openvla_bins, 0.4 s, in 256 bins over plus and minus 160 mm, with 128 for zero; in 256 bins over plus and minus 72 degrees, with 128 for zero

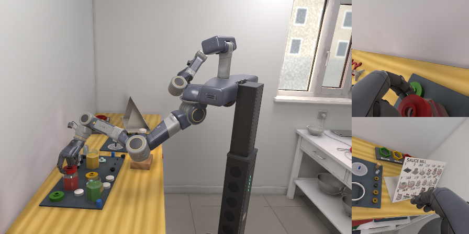R 44 -204 1788, -5 95 30, -85 -20 49, 96, tips 15 -12 123, 21 106 124, 4 106 125, -13 107 122, -28 104 102. L -494 238 1245, -4 95 31, 53 -24 81, 52, tips 17 -13 124, 24 -79 125, 6 -80 125, -10 -43 56, -22 -41 51. Base. Camera 739, 6 -95 -30

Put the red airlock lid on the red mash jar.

128 128 128 128 128 128 255 128 128 128 128 128 128 128 128 128 128 128 128 128 128 128 128 129 128 124 197 150 98 128 128 128 127 128 128 128 128 128 128 128 128 128 128 128 128 128 128
